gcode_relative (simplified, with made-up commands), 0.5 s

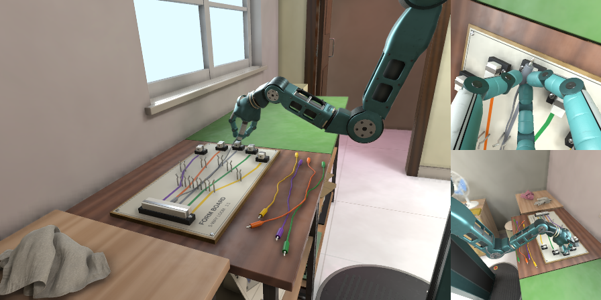R 573 57 67, 43 -9 -90, -90 -2 -43, 6, tips 0 -14 153, 9 5 152, -8 5 151. Base. Camera 11 852 400, 58 -73 -37, -80 -60 -7

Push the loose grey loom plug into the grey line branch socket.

G91 G1 X-9.1 Y44.9 Z-17.7 A8.2 B-4.0 C5.9 S0.0
